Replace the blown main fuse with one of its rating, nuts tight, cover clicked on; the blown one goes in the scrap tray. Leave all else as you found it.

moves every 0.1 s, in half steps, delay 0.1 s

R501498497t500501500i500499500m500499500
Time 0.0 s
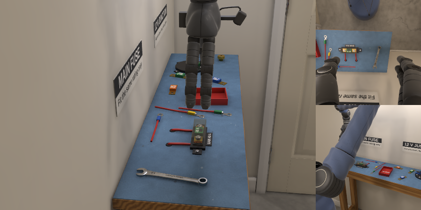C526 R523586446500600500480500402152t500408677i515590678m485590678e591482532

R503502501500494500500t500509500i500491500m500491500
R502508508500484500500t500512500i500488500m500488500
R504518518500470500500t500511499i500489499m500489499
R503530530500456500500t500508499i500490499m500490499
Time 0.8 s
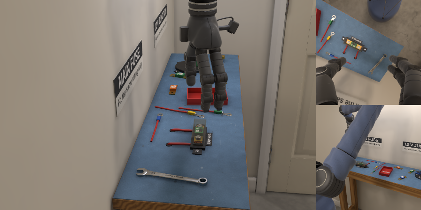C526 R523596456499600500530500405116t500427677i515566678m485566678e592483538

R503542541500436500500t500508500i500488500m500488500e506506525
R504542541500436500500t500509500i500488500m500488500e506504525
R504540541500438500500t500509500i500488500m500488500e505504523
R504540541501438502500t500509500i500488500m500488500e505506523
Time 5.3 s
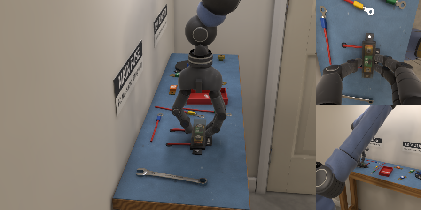C526 R525632476499600500598500483031t500472677i515526678m485526678e589491548

Rt500522493i500488496m500488496
Rt500533486i500479492m500479492
Rt500535484i500476490m500476490
R503494497i500475490m500475490
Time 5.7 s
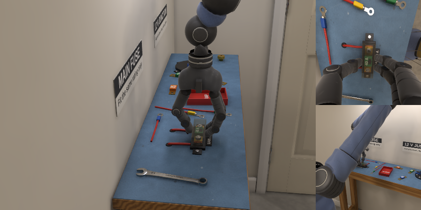C526 R525632476500600500598500483028t500474676i515524678m485524678e589491548

R503490497
R503480497
R503466497
R505458494
R505464490
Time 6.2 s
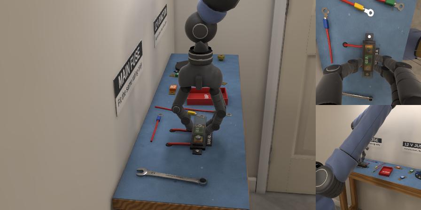C526 R525628476499600499598500483027t500474676i515524678m485524678e591489549

R506472473
R511484448e492492467
R518494425e481496454
R524498411e476502445
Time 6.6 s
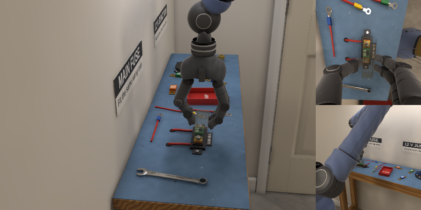C526 R526623470499600499598500483027t500474676i515524678m485524678e592487545

R525500402e473506441
R527500399e474508437
R527500399e475508434
R527500399e477510434
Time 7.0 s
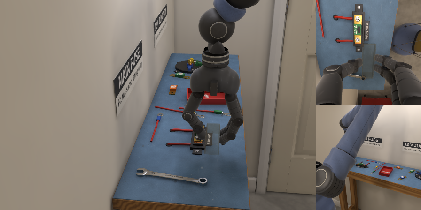C526 R531623450499600500598501482027t500474676i515524678m485524678e587486532

R524504402e475512434
R523512409e474518437
R520526431e474524450
R513538456e475528468
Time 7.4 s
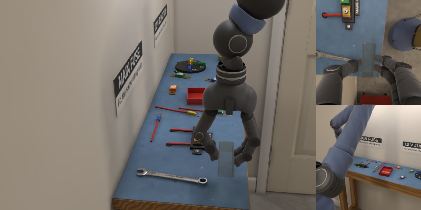C526 R536625430499600500598501482027t500474676i515524678m485524678e582488517

R506538479
R502530493
R502518499
R502510499500498500500
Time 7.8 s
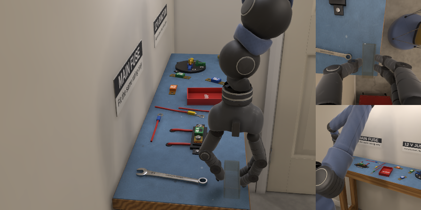C526 R537633424499600500598501482027t500474676i515524678m485524678e578493512

hold
R501500497500500500500
hold
hold
Rt500517494i500487496m500487496
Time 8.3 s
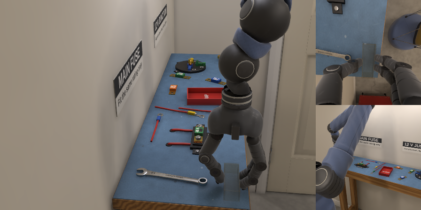C526 R537634424500600500599500483029t500473676i515525678m485525678e577494512

Rt500499500i500499500m500499500
Rt500499500i500501500m500501500
Rt500498500i500502500m500502500
Rt500497500i500503500m500503500
Rt500495500i500505500m500505500
Ri500505500
Ri500503500
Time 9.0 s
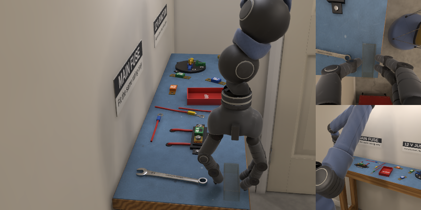C526 R537634424500600500599500483037t500469677i515528678m485529678e577494512

hold
hold
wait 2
R501494497
R501490497
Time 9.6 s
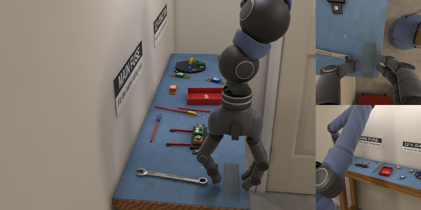C526 R537634424500600500599500483042t500467677i515531678m485531678e577494512

R501482497
R502470499
R500466506
R495472518500502500500
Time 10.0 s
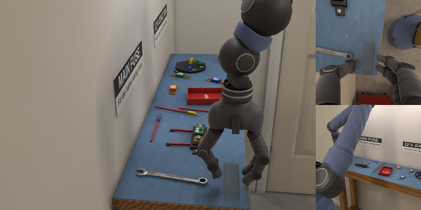C526 R537630424500600500599500483042t500467677i515531678m485531678e579492513

R486482536500506500500
R478492557500508500500e509496541
R474498576500508500500
R471498587500510500500
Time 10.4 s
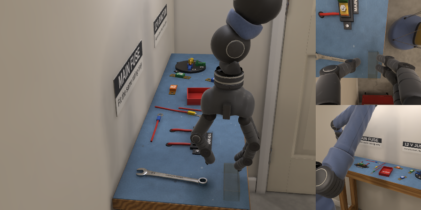C526 R533627434499600499598500479042t500467677i515531678m485531678e581490519

R469500594502512499500
R470500591502512499500e512504557
R472500584502510499500e512502551
R475498573501508502500e510504545
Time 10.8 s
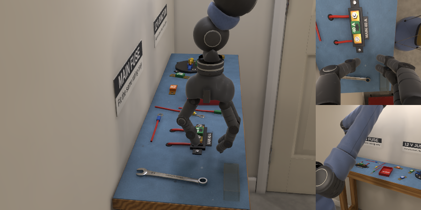C526 R527627454500600499596500471042t500467677i515531678m485531678e584490533

R480498557501506502500e506506534
R485500538502504499500
R491500524502504499500
R497500511
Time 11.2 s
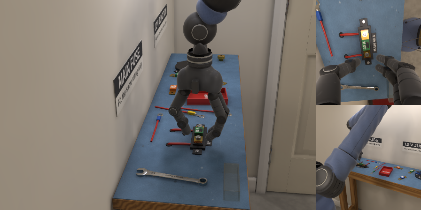C526 R523627465500600499594500467042t500467677i515531678m485531678e586491541

R499500504
hold
hold
hold
hold
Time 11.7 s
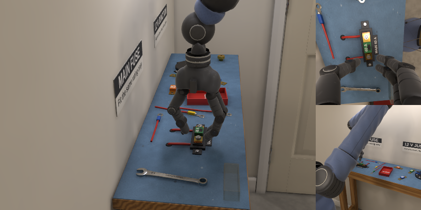C526 R522628467500600500594500466042t500467677i515531678m485531678e586491542

hold
R503500495t500508500i500492500m500492500
R502504493t500512500i500488500m500488500
R502508493t500503499i500497499m500497499
R499508492t500513496i500489497m500489497
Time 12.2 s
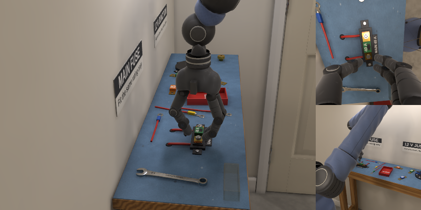C526 R522629466500600500594500466025t500475677i515523678m485523678e586492542

R499508492t500502500i500498500m500498500
R501510491t500513496i500490497m500490497
R502510493t500498502i500501501m500500501
R498506492t500505499i500496499m500496499
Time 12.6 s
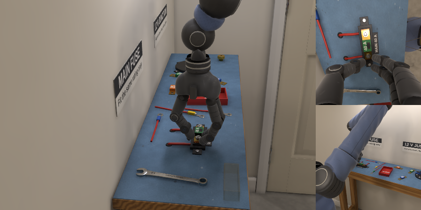C526 R522631465500600500594500466010t500484674i515517676m485517676e584493541

R483502493t500495503i500504502m500504502
R472500496i500502502m500503502
R481500519i500501501e499504504
R501502537
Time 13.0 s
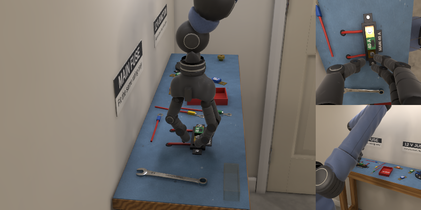C526 R518632464500600500594500466020t500480676i515526679m485519678e582495539

R539504536i500491498
R561502514i500488498
R547498483i500491498
R512496458i500499500e488500470
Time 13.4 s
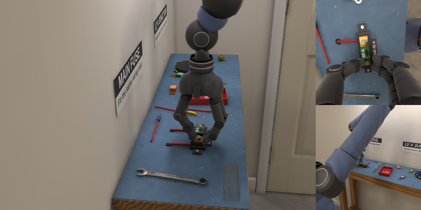C526 R526632469499600499594500466022t500475678i515518678m485519678e586493546

R471500461t500507498i500502500e476508457
R444500482t500509497e475516468
R457500518t500504499e489512499
R494500542t500501500e510504531
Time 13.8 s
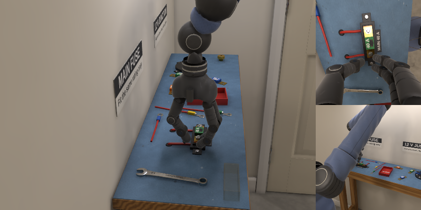C526 R519632464501600500594500466020t500480676i515525679m485520678e583494539

R537504538t500499500i500492498e520498542
R564502515i500488498e520492536
R549500482t500499500i500491498e505494503
R512496458i500498500m500501500
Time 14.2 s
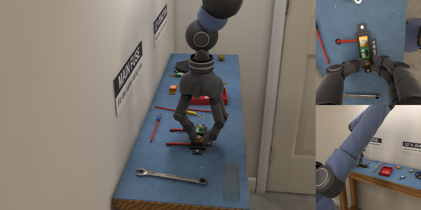C526 R526632469499600499594500466022t500475677i515519678m485519678e586493545

R469500462t500507499
R444500482t500509498i500502501
R459500517t500504499i500502500
R494500542t500501500e509500529
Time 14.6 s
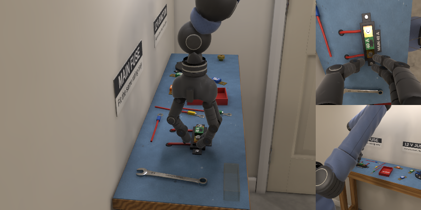C526 R519632464501600500594499466019t500480677i515524679m485519678e583494539

R537504538t500499500i500492498e519492540
R562502516i500489498e521490533
R547500483i500491498
R512496458i500498500
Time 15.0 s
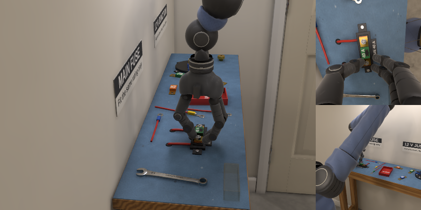C526 R526632469499600499594500466022t500475678i515519678m485519678e586493545

R471500461t500507498i500501500
R444500482t500509498
R459498517t500504499e491510499
R494498542t500501500e510500526
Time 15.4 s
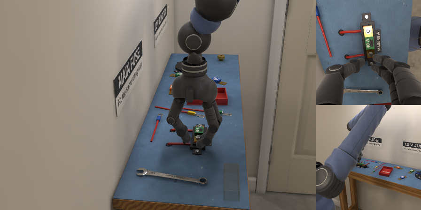C526 R519632464501600500594499466020t500480676i515525679m485519678e583494539

R537504538t500499500i500492498e520494542
R562502516i500488498e520492536
R549500482i500491498e505494503
R514496458i500498500
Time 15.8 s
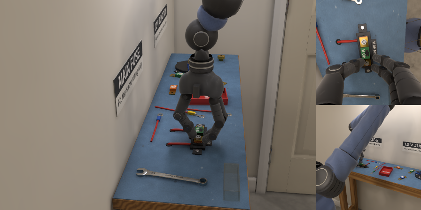C526 R526632469500600499594500466022t500475678i515519678m485519678e586493545

R471500461i500501500
R444502482t500509498i500502501
R459500517t500504499i500502500
R494498542t500501500e511500528
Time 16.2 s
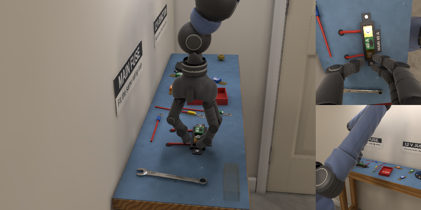C526 R519632464501600500594499466020t500480676i515524679m485519678e583494539

R537504538t500499500i500492498e521494540
R561500514i500489498e521490533
R547500483i500491498e505494503
R513496460i500498500
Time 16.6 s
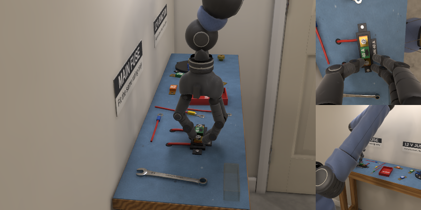C526 R526632469500600499594500466022t500475677i515519678m485519678e586493545

R471500461t500507499i500501500
R444500482t500509498
R459500517t500504499
R494498542t500501500e509500529
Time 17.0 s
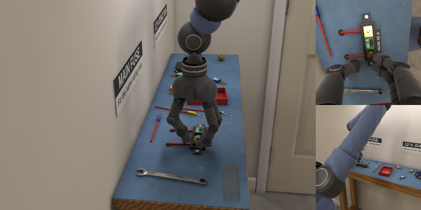C526 R519632464501600500594499466020t500480676i515525679m485519678e583494539

R537502538t500499500e521492540
R561502514i500489498e521490533
R548500480i500491498
R513498456i500498500
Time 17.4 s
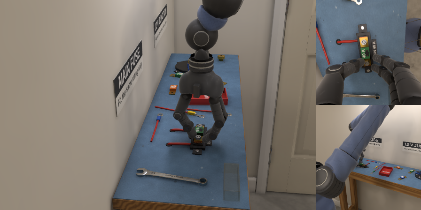C526 R526632469500600499594500466022t500475678i515519678m485519678e586493545

R471500461i500501500
R445500484t500509498
R459498517t500504499e491510499
R494498542t500501500e510498526
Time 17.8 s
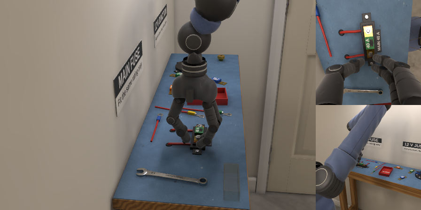C526 R519632464501600500594499466020t500480676i515525679m485519678e583494539

R537504538t500499500i500492498e519494540
R561502514i500489498
R548500480i500491498
R513498456i500498500
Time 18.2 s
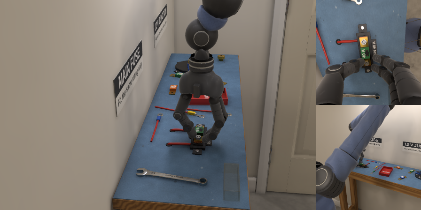C526 R526632469500600499594500466022t500475677i515519678m485519678e586493545

R471500461t500507498i500501500
R445500484t500509498e477516467
R459498517e493508498
R494498542t500501500i500498500e509502529
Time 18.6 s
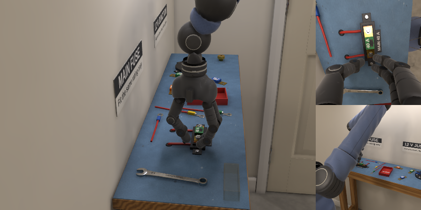C526 R519632464501600500594499466020t500480676i515525679m485519678e583494539

R537502538t500499501i500492499e518496543
R563500514i500488498e520492536
R548500480i500491498e505496503
R511500457i500498499e487504471
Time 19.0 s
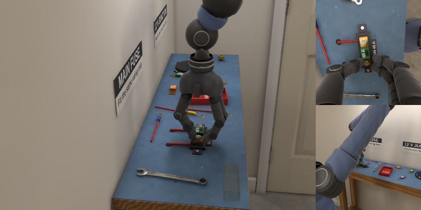C526 R526632469499600499594500466022t500474678i515519678m485519678e586493545

R471502461t500507498i500501500e475512462
R445500484t500509497i500502501e476516470
R460498519
R491498538t500501500i500498500
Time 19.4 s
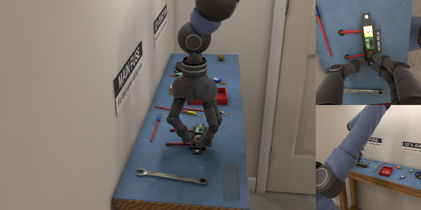C526 R519632464501600500594499466020t500480676i515525679m485519678e583494539

R518504524t500499500i500492498
R528502495i500488497
R522500485t500499500i500490497
hold
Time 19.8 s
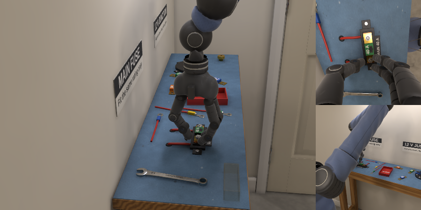C526 R522632467500600500594500466017t500480676i515519678m485519678e584494542

Ri500500501
Ri500503501
R504498501
R522498510
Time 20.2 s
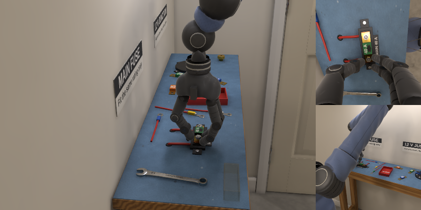C526 R522632467500600500594500466017t500479676i515518678m485519678e585493542

R536498516
R527498492e503496503
R503500463t500505499e487502471
R467500462t500509498
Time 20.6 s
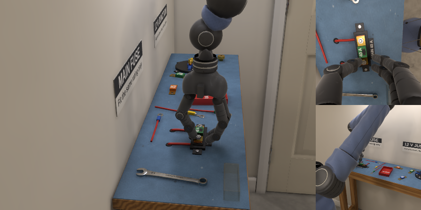C526 R526632467499600500594501466026t500471678i515519678m485519678e586492545

R442500483t500511497
R457500518t500505499
R494500542t500500501
R537504538t500498501i500492499e519494540
